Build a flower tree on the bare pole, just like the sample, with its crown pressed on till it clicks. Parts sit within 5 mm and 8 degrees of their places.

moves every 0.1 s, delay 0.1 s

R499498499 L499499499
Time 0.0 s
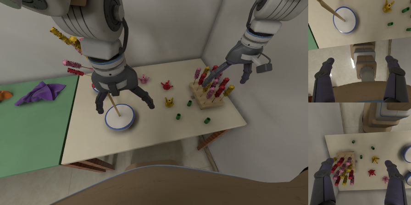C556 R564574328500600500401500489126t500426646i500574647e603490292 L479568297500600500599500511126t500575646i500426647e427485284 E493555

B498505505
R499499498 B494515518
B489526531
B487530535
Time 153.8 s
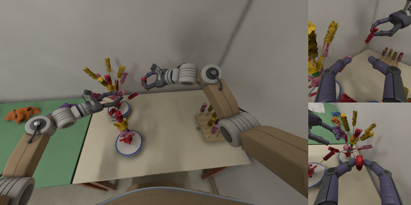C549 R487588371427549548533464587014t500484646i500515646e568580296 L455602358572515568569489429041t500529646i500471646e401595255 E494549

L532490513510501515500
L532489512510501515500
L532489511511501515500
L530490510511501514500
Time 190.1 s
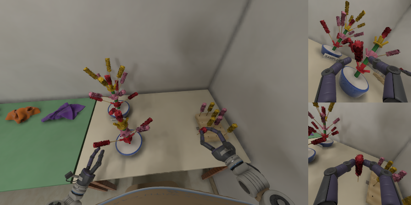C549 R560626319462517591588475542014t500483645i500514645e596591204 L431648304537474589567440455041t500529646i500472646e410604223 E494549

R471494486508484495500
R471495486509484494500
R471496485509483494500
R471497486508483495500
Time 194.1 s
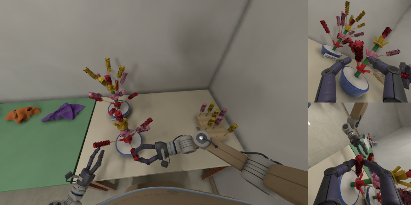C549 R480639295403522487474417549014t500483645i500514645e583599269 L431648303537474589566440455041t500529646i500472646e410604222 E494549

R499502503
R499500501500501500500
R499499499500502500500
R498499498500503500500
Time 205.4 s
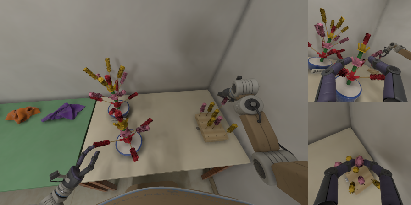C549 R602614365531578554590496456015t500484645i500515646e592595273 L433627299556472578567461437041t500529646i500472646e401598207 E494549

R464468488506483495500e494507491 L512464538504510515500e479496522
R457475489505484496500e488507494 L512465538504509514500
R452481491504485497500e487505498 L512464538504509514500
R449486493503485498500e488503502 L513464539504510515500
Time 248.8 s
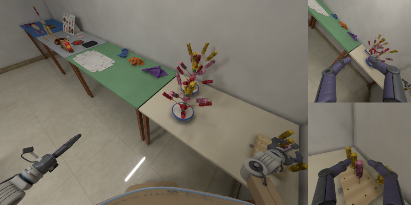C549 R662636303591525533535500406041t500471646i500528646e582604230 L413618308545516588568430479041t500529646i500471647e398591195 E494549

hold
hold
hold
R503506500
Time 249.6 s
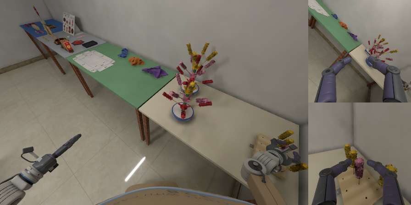C549 R666642304591524533535500406036t500473646i500526646e584604233 L413618308545516588568430479041t500529646i500471647e398591195 E494549

R507511501t500504501i500496501
R504506500t500504500i500496500
Rt500506500i500495500
Rt500506500i500495500
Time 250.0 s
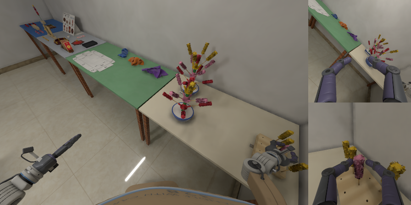C549 R669646304591524533535500406028t500477646i500522647e585605236 L413618308545516588568430479041t500529646i500471647e398591195 E494549

R500499499t500505500i500495500
Rt500501500i500499500
R500497499t500504498i500494497
R500489499t500507497i500489496
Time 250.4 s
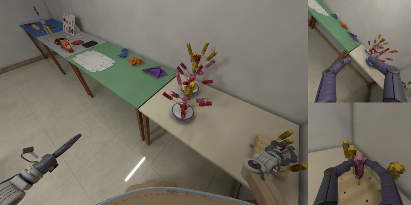C549 R669646304591524533535500406023t500480647i500520647e585605236 L413618308545516588568430479041t500529646i500471647e398591195 E494549

R499479501501499500500t500509496i500487495
R493473506
R486470515500498501500i500488496e500500497
R483473529501494504500e504499502
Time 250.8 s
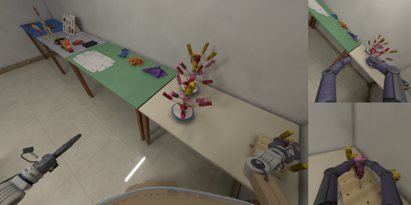C549 R666638306591525535536500407018t500482645i500517646e585604234 L413618308545516588568430479041t500529646i500471647e398591195 E494549

R483477541502489508500e509498505
R485478547503486510500i500490497e514497507
R486477548503485512500e519496509
R486476548502485512500e520494512
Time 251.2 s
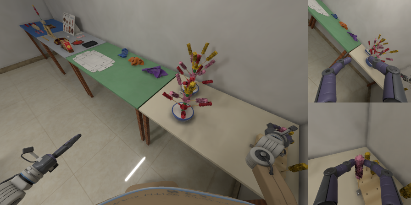C549 R659628324580534549549508413016t500483645i500515645e588604235 L413618308545516588568429479041t500529646i500471647e398591195 E494549

R485476547502486513500e518494516
R481476546501487514500e514495523
R477478544500489514500e507496529
R473478542498491515500
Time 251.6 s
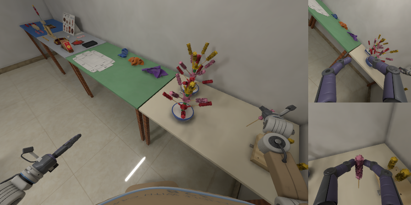C549 R652619345562546563562520424015t500483645i500515645e595601243 L413618308545516588568430479041t500529646i500471647e398591195 E494549

R469478541497493516500
R465480539496495516500
R463481536495496516500
R461481535494497516500
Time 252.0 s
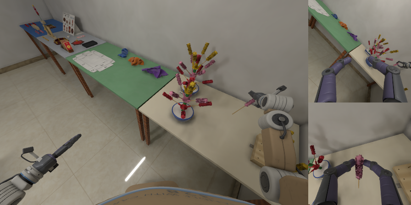C549 R638612362545561565563531428015t500483645i500515645e593599261 L413618308545516588568430479041t500529646i500471647e398591195 E494549

R459482535493498516500
R459484535494497513500
R459485536495496510500
R459488536497495506500
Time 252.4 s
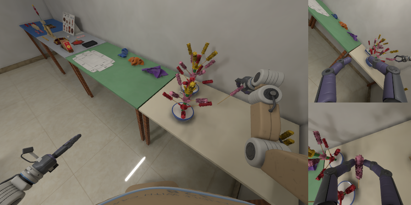C549 R621606377528574561559537428015t500483645i500515645e588591280 L413618308545516588568430479041t500529646i500471647e398591194 E494549

R460490536498494502500
R461492536500492499500
R461493537501491497500e489477523
R462497533502492497500t500508498
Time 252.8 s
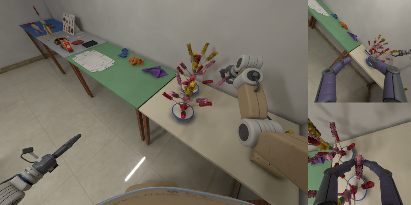C549 R603602394521577561565536433015t500483645i500515645e583581293 L413618308545516588568430479041t500529646i500471647e398591194 E494549

R465500527502493498500
R473504516501495498500
R481507506501497499500
R490505500
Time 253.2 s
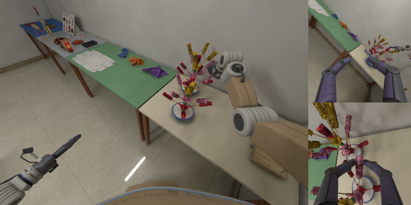C549 R590603404519575563572534439014t500484645i500515645e578574300 L413618308545516588568429479041t500529646i500471647e399591194 E494549

hold
hold
hold
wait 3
R501499497
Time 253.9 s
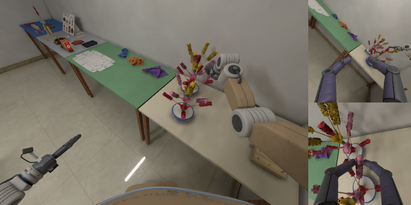C549 R588604404518575564572534439014t500484645i500515645e577575300 L413618308545516588568429479041t500529646i500471647e399591194 E494549

hold
hold
R500498499
hold
R499499499
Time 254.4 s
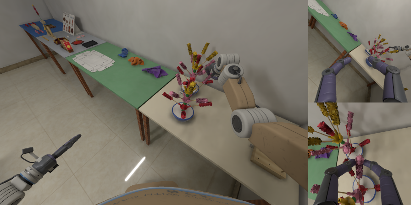C549 R588604404518575564572534439014t500484645i500515645e577575300 L413618308545516588568430479041t500529646i500471647e399591194 E494549

R498501498500500501500
R498502497499500502500
R498502497
R497502497
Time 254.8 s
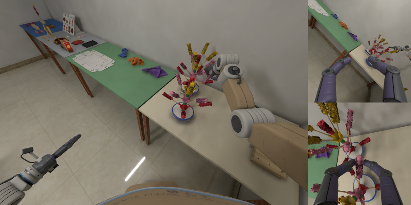C549 R587605403517576563571535439014t500484645i500515645e576575299 L413618308545516588568429479041t500529646i500471647e399591194 E494549

R497503497
R496504496
R495506496
R494506495
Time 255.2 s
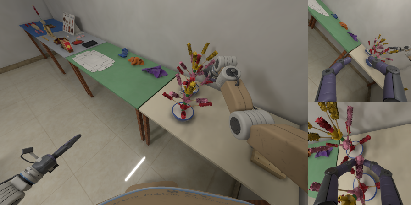C549 R586607402517576563571535439014t500484645i500515645e575577299 L413618308545516588568429479041t500529646i500471647e399591194 E494549

R494507495
R494507495
R495506496
R496504496
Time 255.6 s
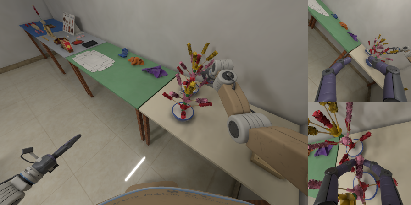C549 R583611401517576563571535439014t500484645i500515645e574579297 L413618308545516588568429479041t500529646i500471647e399591194 E494549

R497503497
R498501498
hold
hold
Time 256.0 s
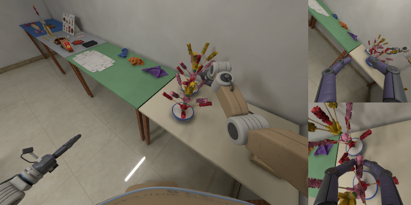C549 R582612400517576563571535439014t500484645i500515645e574580296 L413618308545516588568429479041t500529646i500471647e399591194 E494549

hold
Rt500504499i500495499
Rt500501500i500499500
Rt500498500i500502500
Rt500496500i500504500
Rt500489500i500511500
Rt500489500i500512500
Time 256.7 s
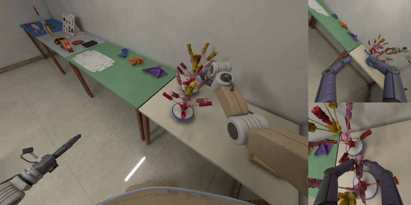C549 R582612400517576563571535439019t500481646i500517646e574580296 L413618308545516588568429479041t500529646i500471647e399591194 E494549

Rt500492500i500509500
Rt500497500
hold
hold
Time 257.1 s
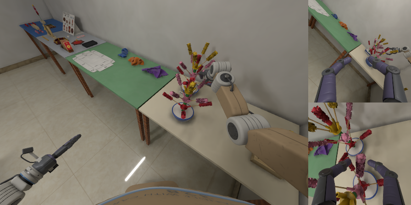C549 R582612400517576563571535439041t500471646i500528646e574580296 L413618308545516588568429479041t500529646i500471647e399591194 E494549

R500495496
R500486490i500500501
R505482482501501500500
R513483474501502499500
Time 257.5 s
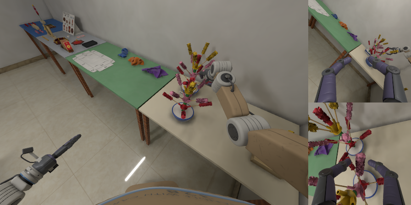C549 R581610399517576563571535439041t500471646i500529646e574581295 L413618308545516588568429479041t500529646i500471647e399591194 E494549

R523490468502504498500
R533501465503505498500
R539509464503506497500e525522467
R540512464503506497500e525519466
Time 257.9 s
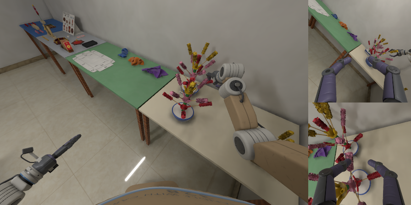C549 R590606386521573565569536437041t500471646i500529647e581589286 L413618308545516588568429479041t500529646i500471647e399591194 E494549

R539513464503506497500e521516465
R539513464503506497500
R538512463503506496500
R537512462502506496500
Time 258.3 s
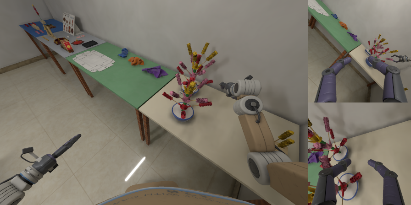C549 R606612372530569566565536433041t500471646i500529647e589597271 L413618308545516588568430479041t500529646i500471647e398591194 E494549

R535511462502506495500
R534512461502506494500
R534512460502505493500e515502457
R533512458502505493500e514499456
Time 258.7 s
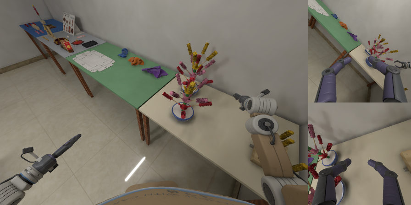C549 R622617356540565565562534429041t500471646i500529647e594601254 L413618308545516588568430479041t500529646i500471647e398591195 E494549

R531511458502505492500e513497456
R529511457502504491500e511494457
R528511455501504490500e508492456
R526511455501503490500e504491458
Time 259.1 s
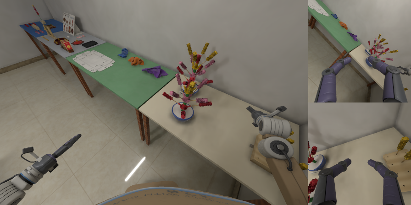C549 R635622338551557564561529426041t500471646i500529647e599600234 L413618308545516588568430479041t500529646i500471647e398591195 E494549

R525511454501503489500e500490460
R525511453501503489500e497490462
R524511453500503488500e494489465
R523511454500503488500e492489469
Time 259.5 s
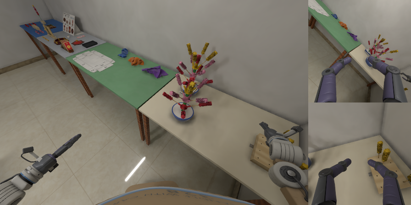C549 R646627318562548562561520424041t500471646i500529647e599595217 L413618308545516588568430478041t500529646i500471647e398591195 E494549

R523511452500504488500e492489471
R523511453500504488500e491490475
R522511454500503488500e491491480
R521510458501503489500e492493484
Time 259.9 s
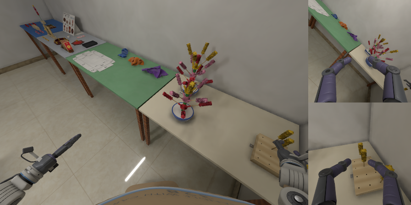C549 R656632298572536559560509421041t500471646i500529647e596590204 L413618308545516588568430479041t500529646i500471647e398591195 E494549

R518509463501502490500
R514507471500502492500
R509504480500501495500
R505501491
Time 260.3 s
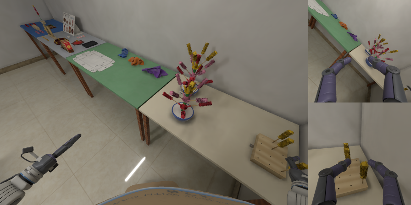C549 R664635283578525557559501419041t500471646i500529647e593588199 L413618308545516588568430478041t500529646i500471647e398591195 E494549

hold
R500500501
hold
R501503502t500502500i500496499
